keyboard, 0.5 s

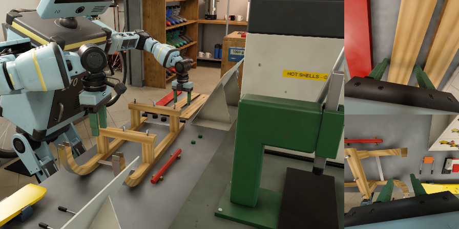R -211 382 835, 1 100 1, -19 1 -98, 46. L 60 602 1674, -1 100 -1, 89 0 -46, 71. Base. Camera 1436, 0 38 93, 100 -1 0

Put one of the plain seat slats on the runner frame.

L> x40
